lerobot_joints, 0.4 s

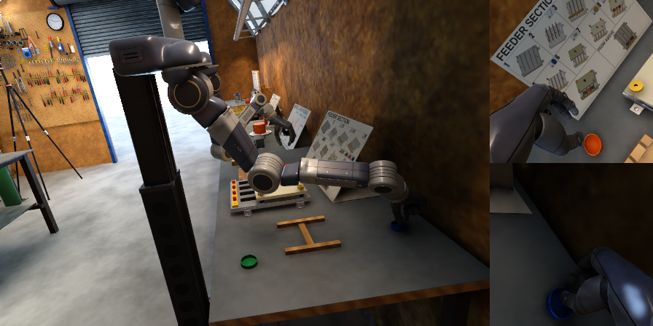R joints 4 37 22 49 27 -59 -64, 643 -239 23, 12 7 -99, 86 50 14, 5, tips 15 32 124, 16 60 125, 6 44 74, -10 40 66, -21 39 60. L joints 52 13 -12 109 34 -98 -47, 404 348 143, 0 0 -100, -94 34 0, 27, tips 15 -26 124, 24 -68 126, 6 -68 125, -10 -41 66, -21 -39 59. Torso joints 715. Base. Camera 189 -947 519, 1 94 -33, 99 -5 -14
{"right_j1.pos": 3.8, "right_j2.pos": 36.9, "right_j3.pos": 22.3, "right_j4.pos": 49.0, "right_j5.pos": 26.8, "right_j6.pos": -58.6, "right_j7.pos": -64.2, "right_grip.pos": 5, "right_thumb_x.pos": 15.0, "right_thumb_y.pos": 32.1, "right_thumb_z.pos": 124.2, "right_index_x.pos": 15.9, "right_index_y.pos": 60.4, "right_index_z.pos": 125.1, "right_middle_x.pos": 5.9, "right_middle_y.pos": 43.7, "right_middle_z.pos": 74.5, "right_ring_x.pos": -9.7, "right_ring_y.pos": 40.3, "right_ring_z.pos": 66.1, "right_little_x.pos": -21.3, "right_little_y.pos": 39.1, "right_little_z.pos": 59.8, "left_j1.pos": 51.6, "left_j2.pos": 12.7, "left_j3.pos": -12.2, "left_j4.pos": 108.7, "left_j5.pos": 34.1, "left_j6.pos": -98.2, "left_j7.pos": -47.5, "left_grip.pos": 28, "left_thumb_x.pos": 14.7, "left_thumb_y.pos": -25.9, "left_thumb_z.pos": 124.2, "left_index_x.pos": 24.0, "left_index_y.pos": -67.7, "left_index_z.pos": 125.8, "left_middle_x.pos": 6.4, "left_middle_y.pos": -67.7, "left_middle_z.pos": 125.0, "left_ring_x.pos": -10.2, "left_ring_y.pos": -40.5, "left_ring_z.pos": 66.3, "left_little_x.pos": -21.1, "left_little_y.pos": -39.3, "left_little_z.pos": 59.5, "t1.pos": 715.4, "forward.pos": 0.0, "left.pos": 0.0, "turn_left.pos": 0.0}

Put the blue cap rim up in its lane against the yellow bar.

{"right_j1.pos": 3.9, "right_j2.pos": 36.9, "right_j3.pos": 22.4, "right_j4.pos": 47.8, "right_j5.pos": 27.1, "right_j6.pos": -57.5, "right_j7.pos": -65.0, "right_grip.pos": 3, "right_thumb_x.pos": 15.1, "right_thumb_y.pos": 34.8, "right_thumb_z.pos": 124.0, "right_index_x.pos": 15.9, "right_index_y.pos": 58.4, "right_index_z.pos": 125.1, "right_middle_x.pos": 5.8, "right_middle_y.pos": 43.6, "right_middle_z.pos": 74.4, "right_ring_x.pos": -9.7, "right_ring_y.pos": 40.3, "right_ring_z.pos": 66.6, "right_little_x.pos": -21.3, "right_little_y.pos": 39.8, "right_little_z.pos": 59.6, "left_j1.pos": 51.6, "left_j2.pos": 12.8, "left_j3.pos": -12.2, "left_j4.pos": 108.7, "left_j5.pos": 34.1, "left_j6.pos": -98.2, "left_j7.pos": -47.4, "left_grip.pos": 28, "left_thumb_x.pos": 14.6, "left_thumb_y.pos": -26.2, "left_thumb_z.pos": 124.2, "left_index_x.pos": 24.0, "left_index_y.pos": -67.7, "left_index_z.pos": 125.8, "left_middle_x.pos": 6.4, "left_middle_y.pos": -68.1, "left_middle_z.pos": 124.9, "left_ring_x.pos": -10.3, "left_ring_y.pos": -40.4, "left_ring_z.pos": 65.5, "left_little_x.pos": -21.2, "left_little_y.pos": -39.4, "left_little_z.pos": 59.0, "t1.pos": 715.3, "forward.pos": 0.1, "left.pos": -0.1, "turn_left.pos": 0.0}
